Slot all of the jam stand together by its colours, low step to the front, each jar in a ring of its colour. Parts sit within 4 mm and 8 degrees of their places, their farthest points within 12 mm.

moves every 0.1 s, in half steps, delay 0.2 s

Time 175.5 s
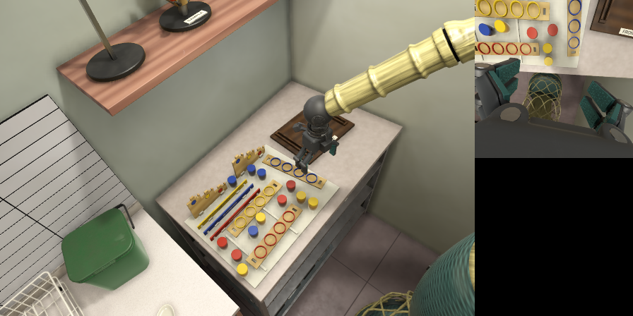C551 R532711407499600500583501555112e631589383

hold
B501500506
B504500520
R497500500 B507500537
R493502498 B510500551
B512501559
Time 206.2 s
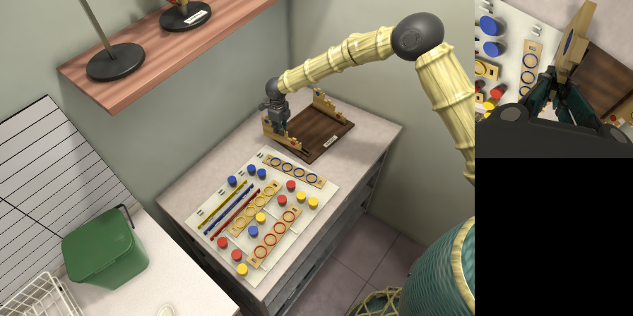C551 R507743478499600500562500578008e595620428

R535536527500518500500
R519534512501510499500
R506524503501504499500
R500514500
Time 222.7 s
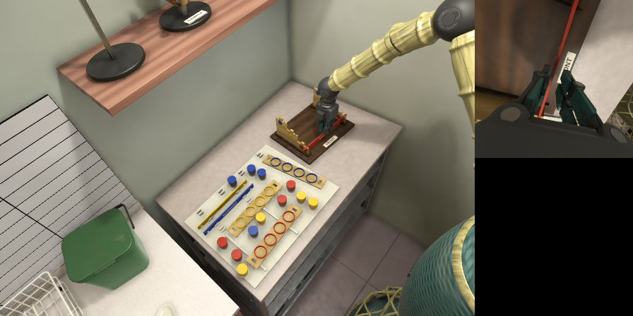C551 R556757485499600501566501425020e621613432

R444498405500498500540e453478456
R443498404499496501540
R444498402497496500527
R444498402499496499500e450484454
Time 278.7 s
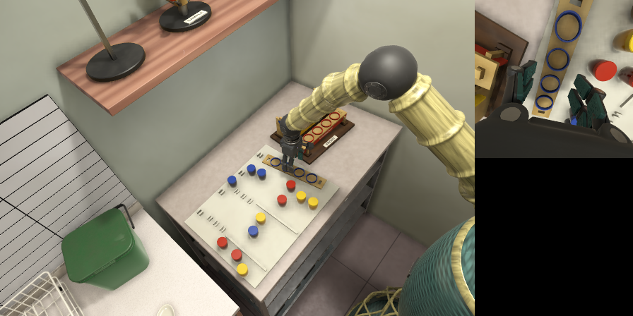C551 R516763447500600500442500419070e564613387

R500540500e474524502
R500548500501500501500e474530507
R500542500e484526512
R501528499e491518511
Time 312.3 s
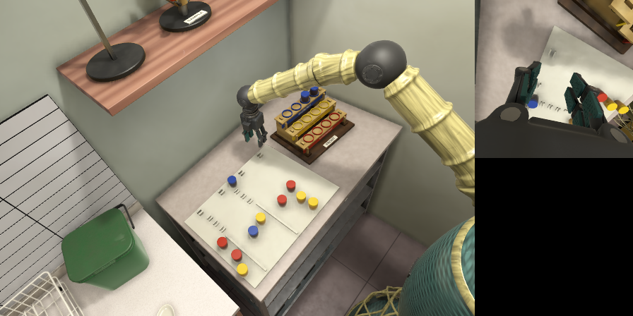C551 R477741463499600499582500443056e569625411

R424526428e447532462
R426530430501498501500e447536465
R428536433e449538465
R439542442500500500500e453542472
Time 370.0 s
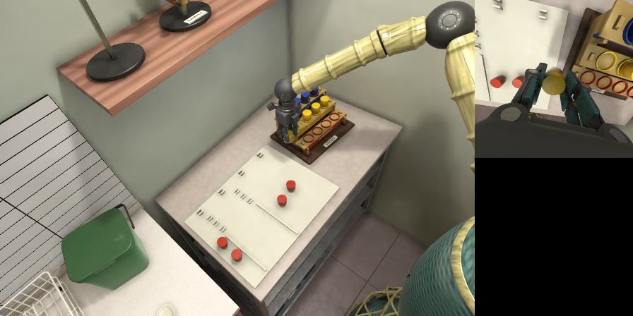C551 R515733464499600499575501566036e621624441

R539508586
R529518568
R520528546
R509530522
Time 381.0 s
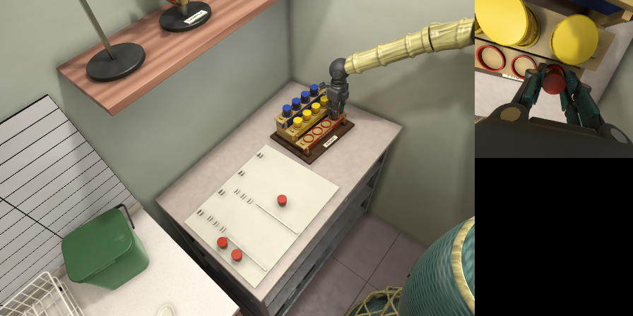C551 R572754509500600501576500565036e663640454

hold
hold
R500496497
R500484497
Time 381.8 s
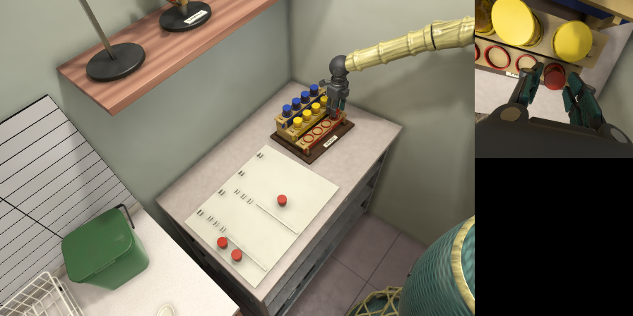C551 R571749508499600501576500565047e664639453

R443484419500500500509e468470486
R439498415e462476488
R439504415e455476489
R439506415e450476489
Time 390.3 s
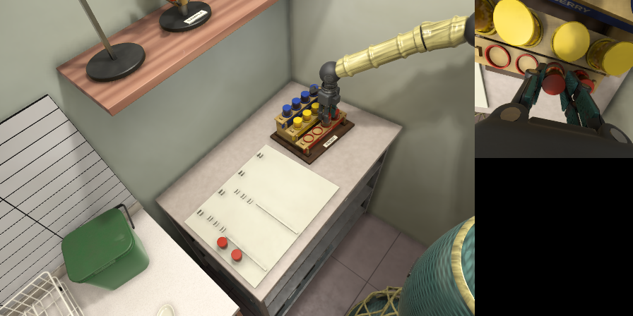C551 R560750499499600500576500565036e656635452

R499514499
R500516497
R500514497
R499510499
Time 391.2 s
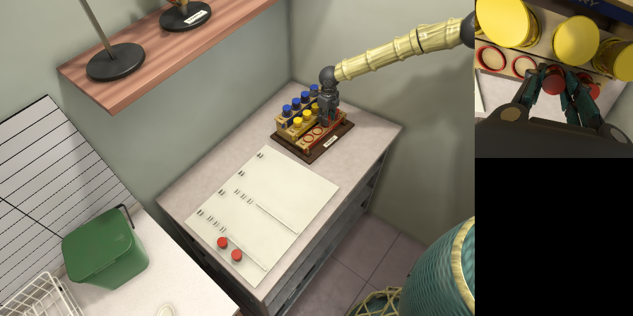C551 R560754499500600501576500565036e654636452

hold
hold
R500488497e508502500
R500472497
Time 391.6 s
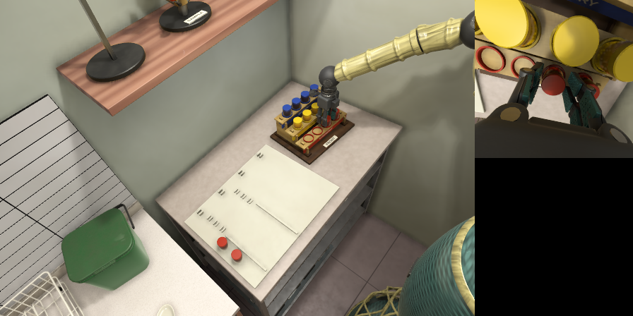C551 R560754499500600501576500565047e654637452

R489456488
R469446466
R448454442e473468482
R433474426e457472485
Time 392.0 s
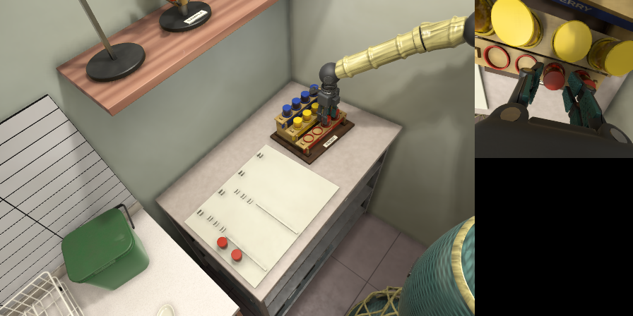C551 R559749498500600501576500565047e655635451

R428492420500500500509e444476486
R426502421e437478484
R426504418e434482484
R425504417e433482482
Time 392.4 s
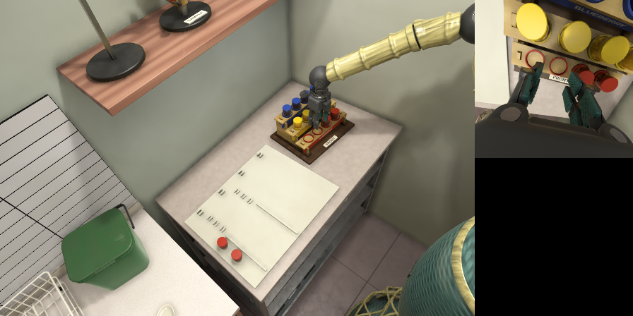C551 R546743483500600501576499565052e646628447

R425504417499498501500e432484481
R428506417e430486479
R428504420e430488477
R428504420e429492475
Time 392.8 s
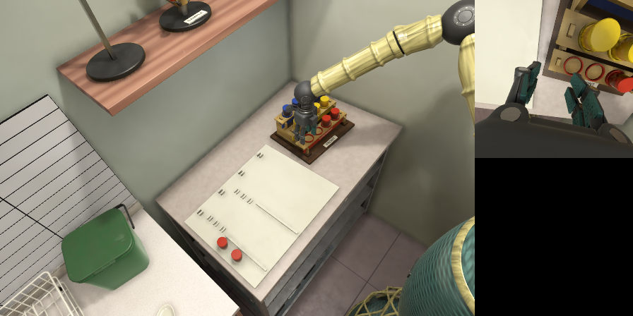C551 R530744465500600501576499565056e630624443

R426504418e428494474
R426504418e426494472
R426504418e427496469
R426506418e425500468
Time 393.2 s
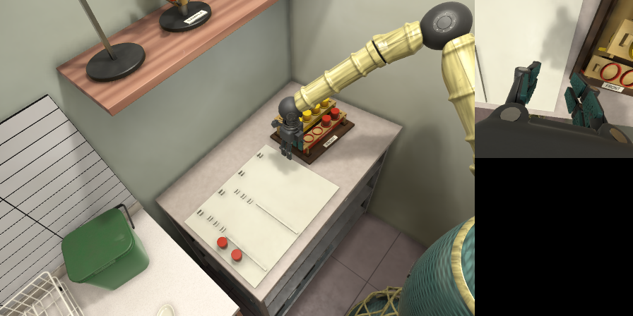C551 R514745447500600501576500565056e614621437

R428504420e428502465
R426504418e428502462
R426506418e427506461
R426504418e428508459
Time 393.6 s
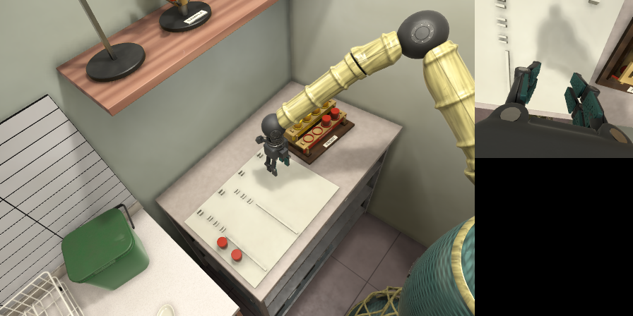C551 R498746429500600501576499565056e597621430

R426504418e430510458
R428506420e431512457
R428506420e432514454
R428506420e433518453
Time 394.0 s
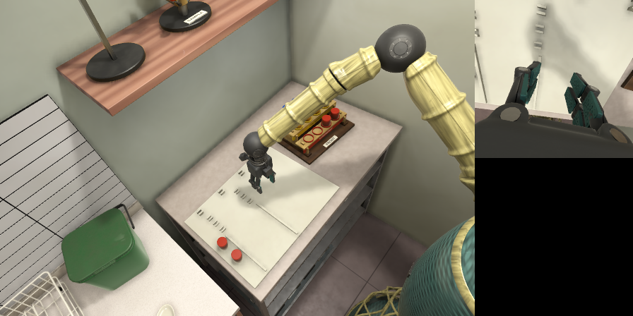C551 R482748411500600500576500565056e581623420

R426504418e435520451
R426504418e436522450
R426506418e439524447
R428506420e439528444
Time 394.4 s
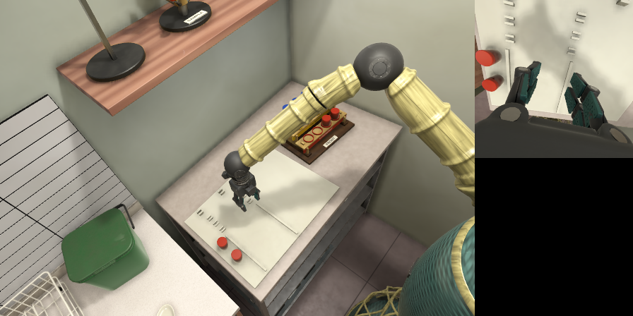C551 R466749393500600500576500565056e566626409

R429510421e440532446
R430516423e440536446
R440524433e446538452
R454536449
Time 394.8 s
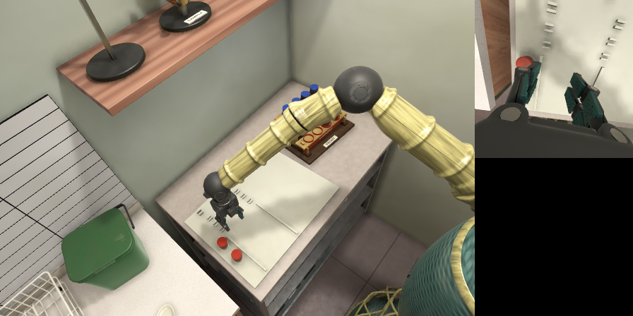C551 R450751375500600500576500565056e552633397

R473538470
R491530490
R500518500
R501510501
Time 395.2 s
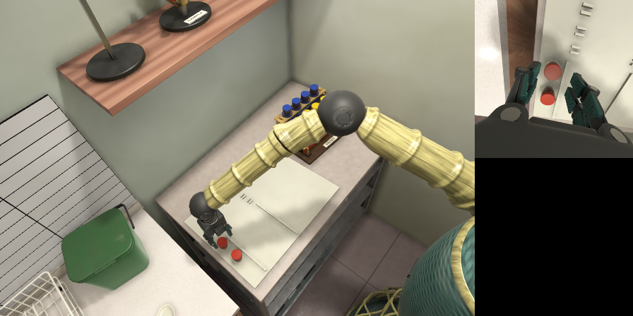C551 R440758363501600500576500565056e542641388

hold
hold
hold
hold
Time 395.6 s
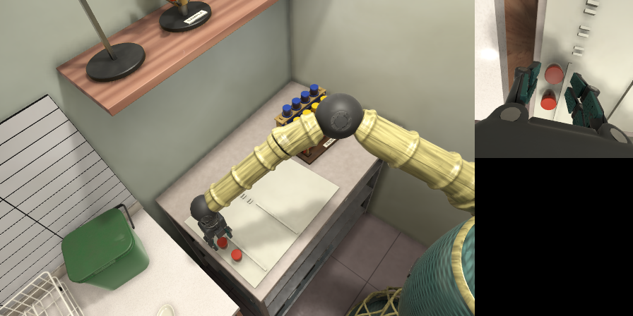C551 R439760363500600500576500565056e541642388

hold
hold
R501500501
hold
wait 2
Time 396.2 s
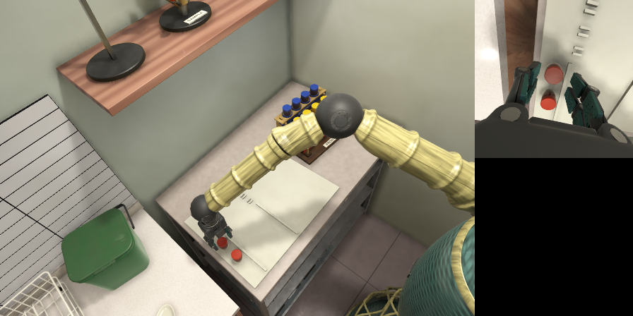C551 R440760364500600500576500565056e541642388

R500510500
R501522501
R501532501
R500536500
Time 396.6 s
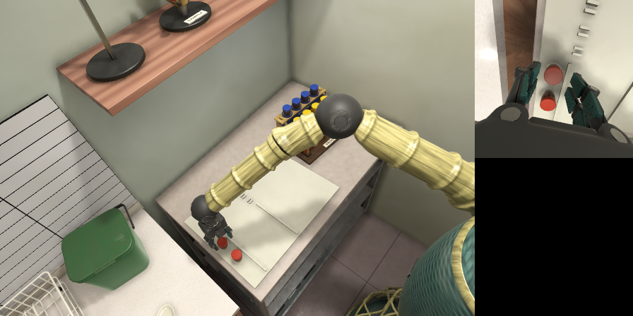C551 R440762364500600500576500565056e541643388

R501532499e491522505
R501526499
R500514500
hold
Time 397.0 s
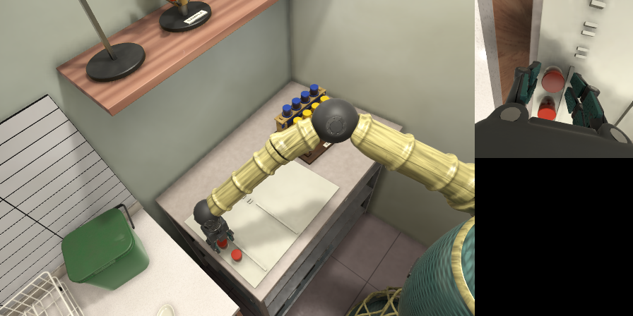C551 R440769364500600500576500565056e539647389

hold
R501498499500500500477
hold
R500500500
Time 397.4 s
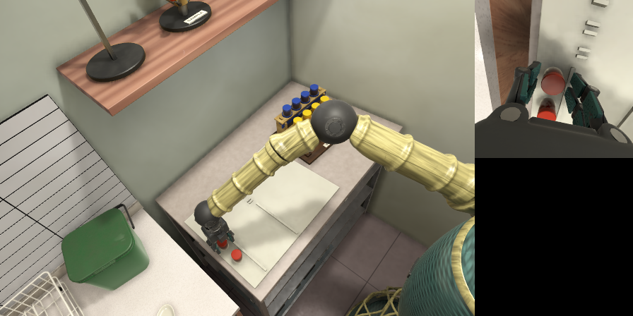C551 R440770364500600500576500565056e539648389

hold
R500498500
R500484500
R504466504500502500496
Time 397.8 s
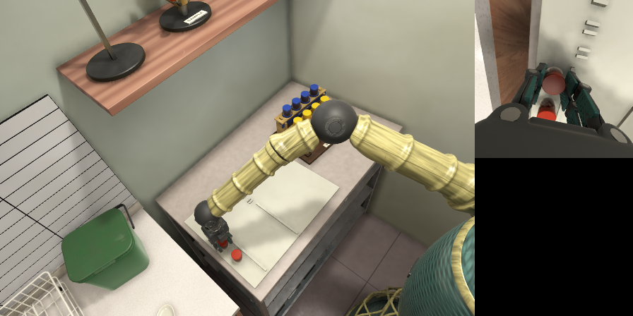C551 R440770364500600500576500565036e539648389

R524452527
R547448549
R562458568e559454557
R568472576
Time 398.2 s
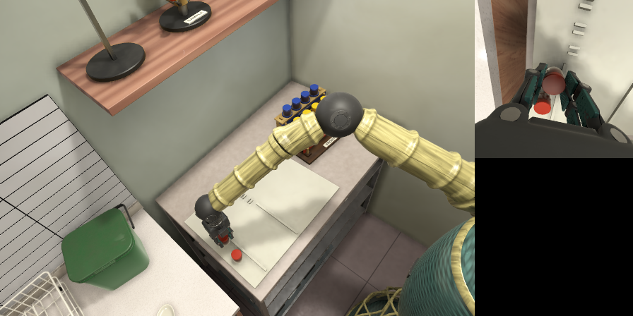C551 R443763368500600500576500565036e542643390

R570482580499500499500
R570484580
R571486579e562474557
R571486579e565478557
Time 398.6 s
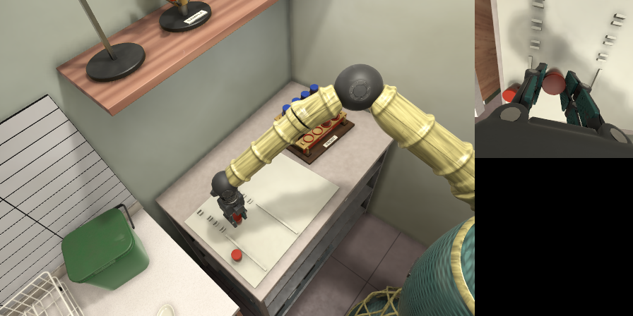C551 R458757385499600500576501565036e555633402

R571488579e565478552
R571488579e567480547
R568484579e568482546
R570486577e570484545
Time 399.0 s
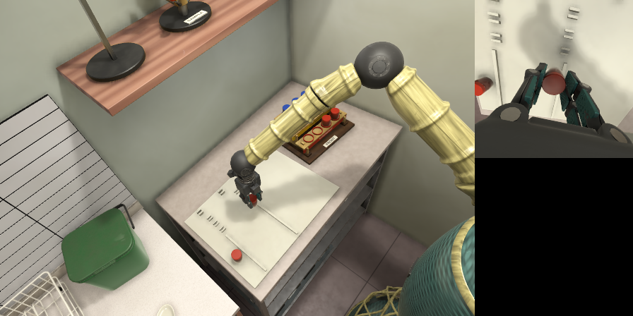C551 R473754402499600500576501565036e569628414

R571486579e571486543
R571486579e572488541
R571488579e570492539
R568486579e573494536
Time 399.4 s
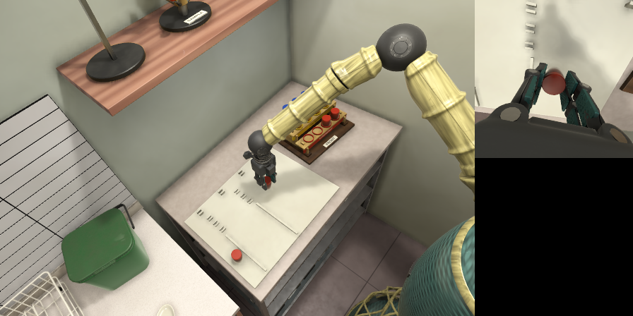C551 R489751420499600500576501565036e585624424

R570486577e573496536
R570486577e573496534
R570486580e573498531
R571488579e574502528
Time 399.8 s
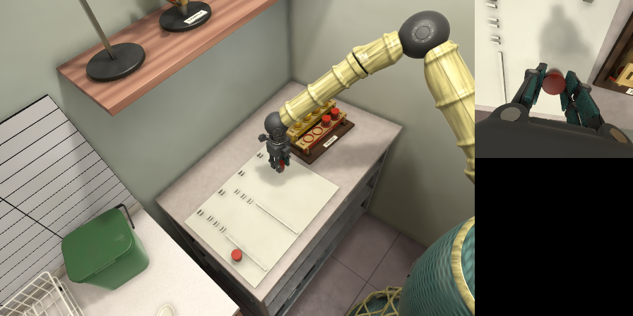C551 R504748437500600500576501565036e602623433

R571488579e574504525
R568486579e572506524
R568486579e572508524
R570486577e570508521
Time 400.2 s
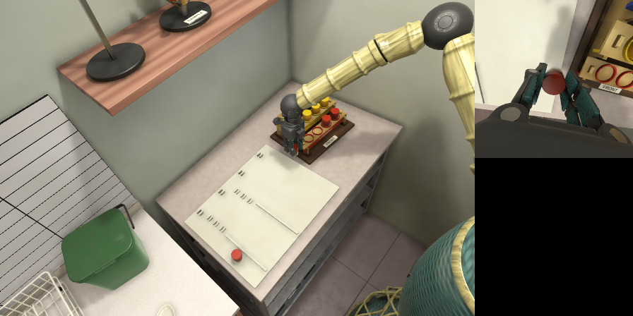C551 R519746455499600500576501565036e618623440

R570486577e570510518
R568488579e566514516
R567494577e561518517
R564502571
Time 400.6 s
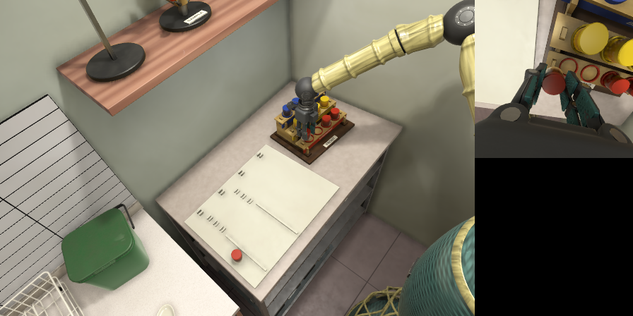C551 R535743473499600500576501565036e634625445

R551518556
R535528539
R516530518
R504522504
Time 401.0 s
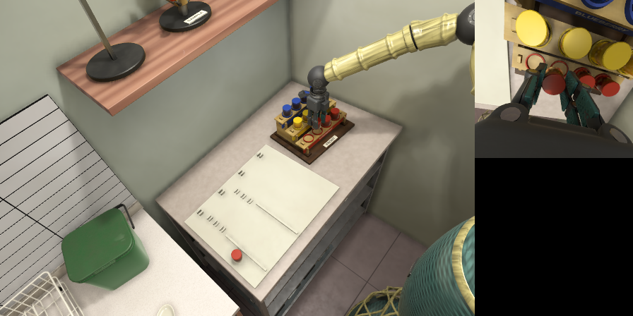C551 R547745487499600500576501565036e646630449

R499512499
R499506496
R500502497e506506503
hold
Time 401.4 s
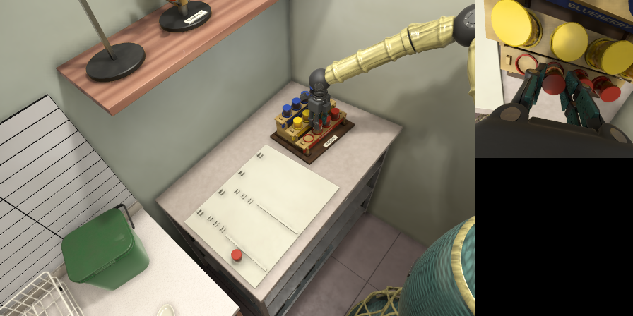C551 R549749489500600500576500565036e646632450

hold
hold
hold
hold
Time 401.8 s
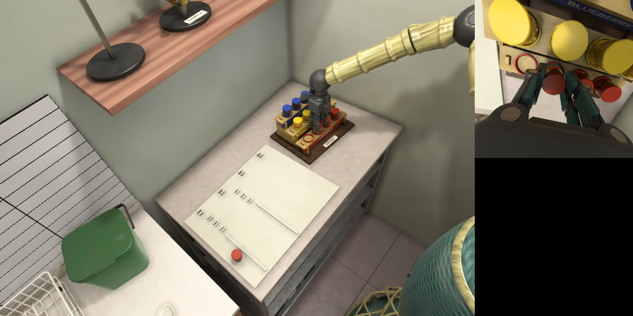C551 R549750489500600500576500565036e646633450

R499498499
hold
R497498497
hold
hold
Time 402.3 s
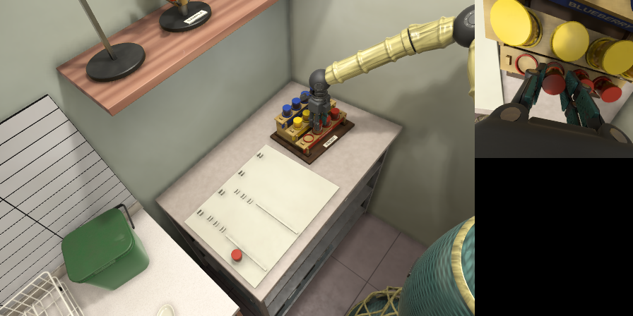C551 R549750489500600500576500565036e646633450

hold
R500502500
R499508499503498500500
R500514497
R500516497
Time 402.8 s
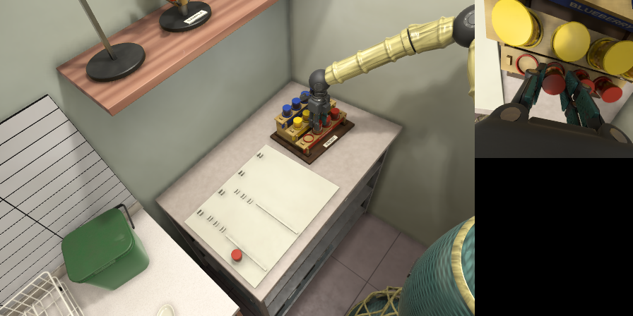C551 R548750489500600500576500565036e646633450

R500514500
R500512500
hold
hold
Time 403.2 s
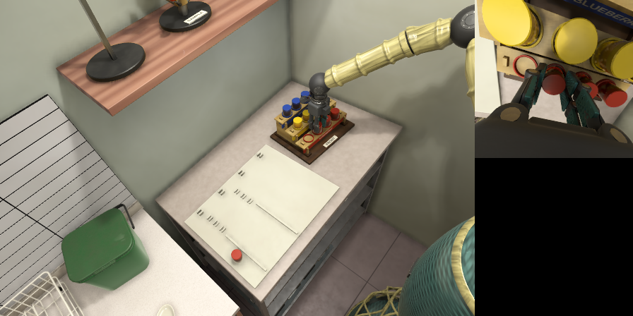C551 R548753489500600501576499565036e645633451

R499500499
hold
hold
hold
R499500499500500500510
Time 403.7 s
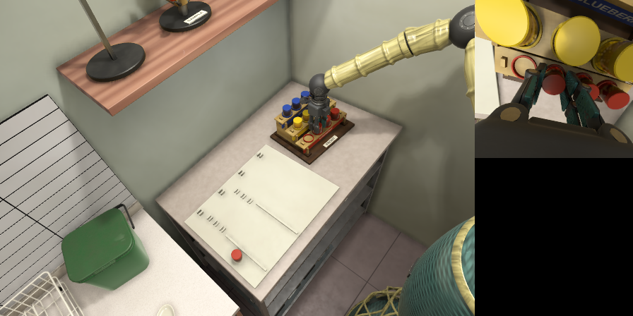C551 R548754489500600501576499565036e644634451

hold
hold
R501498499
R501488499
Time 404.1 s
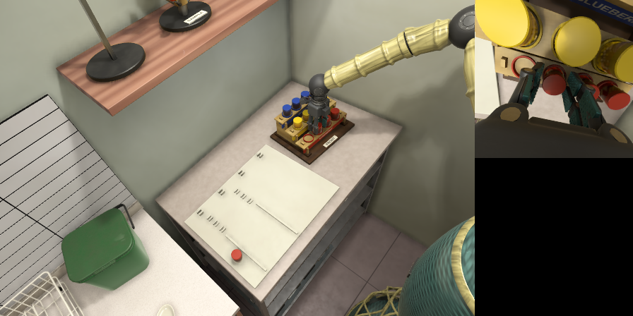C551 R548754489500600501576499565046e644634451

R499472499
R489458485e506484489
R475446463e498474483
R459452440e478468479
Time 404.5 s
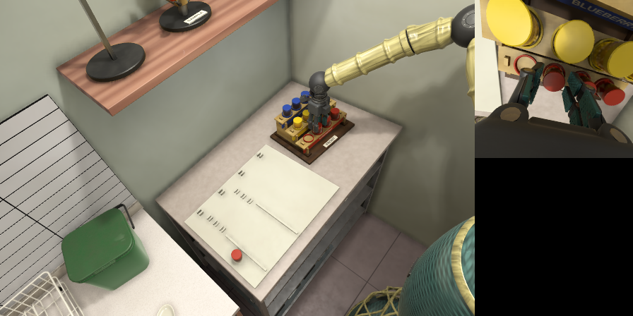C551 R548751488500600501576500565046e645632450

R443472419e459468478
R438494410499500499510e446474479
R435502410e440478479
R438506410e437480478
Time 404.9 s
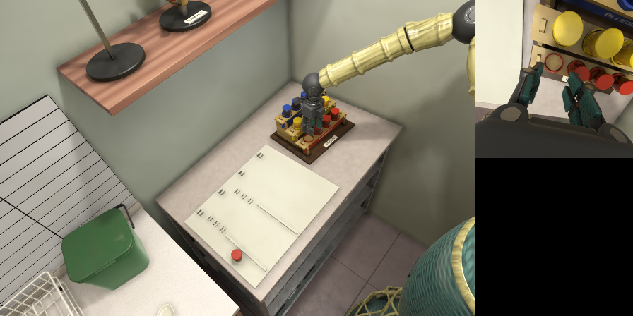C551 R538743474500600501576499565046e641626446

R438506410e438482476
R437504409e436484474
R438504410e436486474
R438504410e435486473
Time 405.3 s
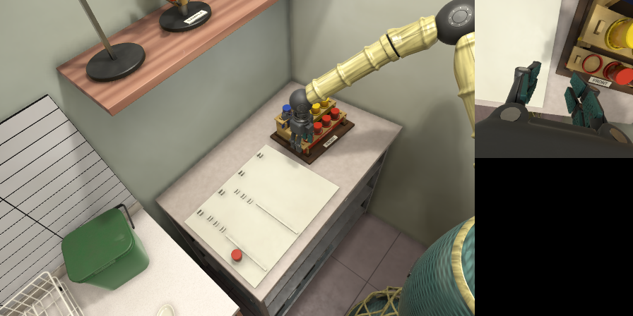C551 R525744454501600501576499565056e627621441

R438506410499500501500e434490468
R437506412e432492467
R437506412e434494465
R438504410e432494464
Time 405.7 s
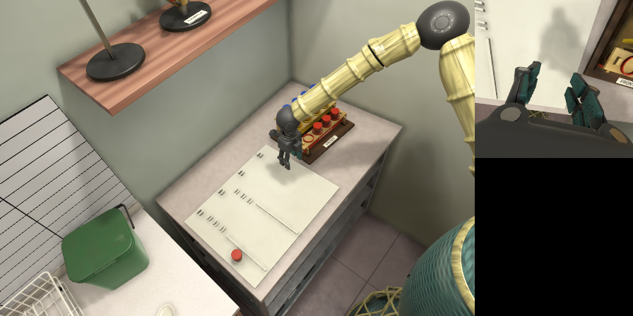C551 R511745435500600501576499565056e611618434

R438504410e433496461
R439506412e433498458
R438508410e433502455
R438504410e434504454
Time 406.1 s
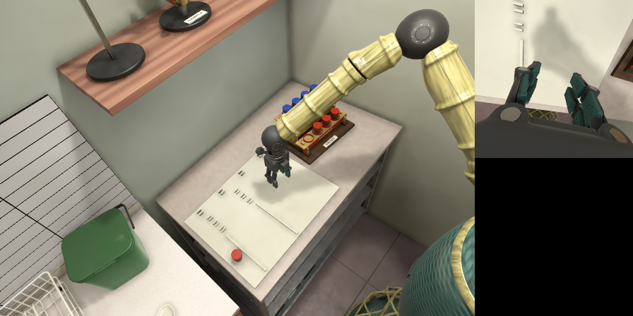C551 R498747415500600501576499565056e596617425

R438504410e436504453
R438506410e436508453
R438506413499500501500e437510451
R438506413e439512450
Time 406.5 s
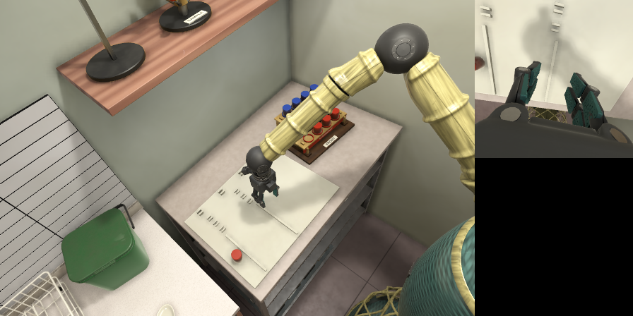C551 R484748395501600501576499565056e580618414

R438504410e440514449
R438506410e440518446
R438506410e442520445
R439510415e443524446
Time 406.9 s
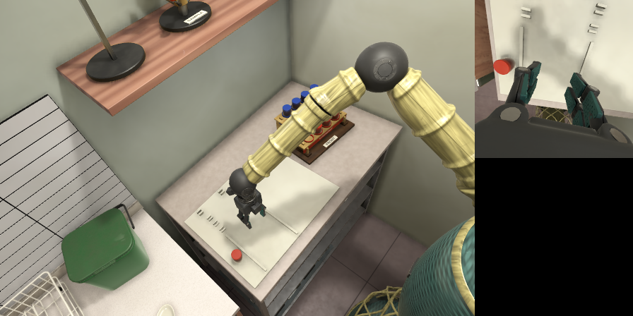C551 R471749375500600500576500565056e566620403

R441516416e443528446
R450526427e449530452
R462536446e458530462
R479538468e471526477
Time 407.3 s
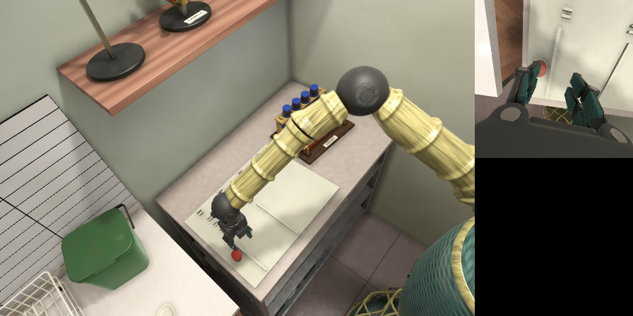C551 R458752356501600500576500565056e553626390

R492530488e485518492
R499518499
R501508501
hold
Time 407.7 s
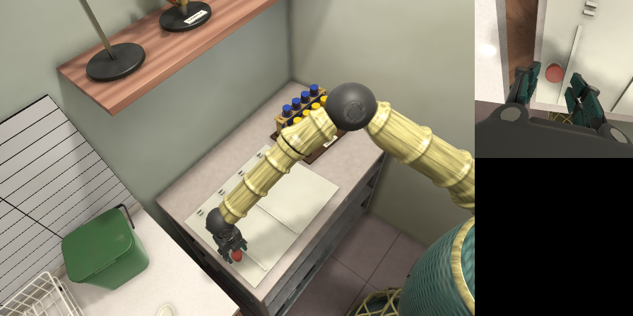C551 R453760350500600500576500565056e546632384

hold
R500500500
hold
R501502501
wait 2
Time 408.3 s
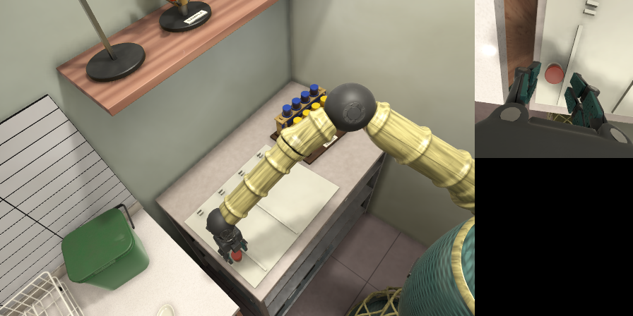C551 R454760350500600500576500565056e546632384

hold
R500510500
R501520501
R501532501
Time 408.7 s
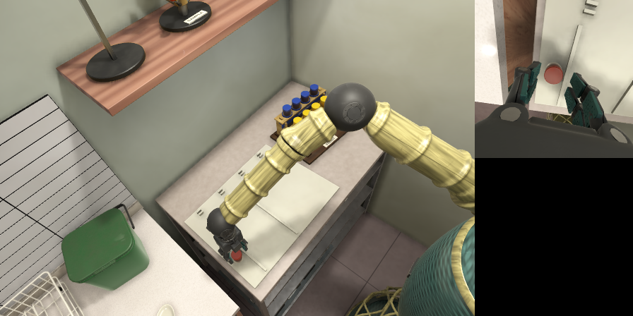C551 R454761351500600500576500565056e546632384

R500536500
R500532497
R500524497
R500514500
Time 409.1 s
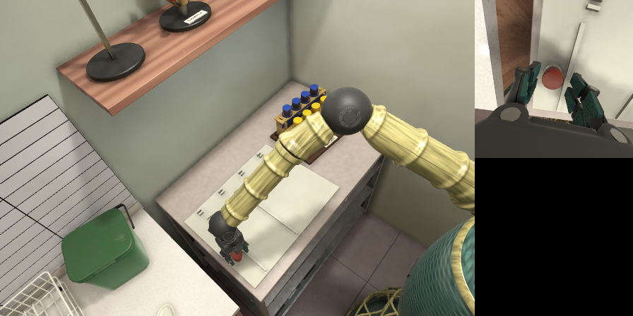C551 R454767351500600500576500565056e543635384

hold
hold
R500498500500500500477
hold
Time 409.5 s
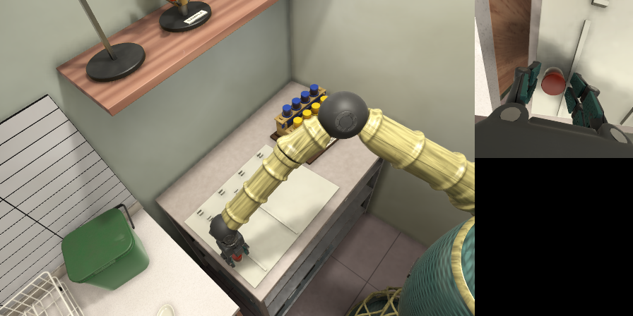C551 R454770351500600500576500565056e542637383

hold
hold
R503498500
R501484501500500500496e508494509
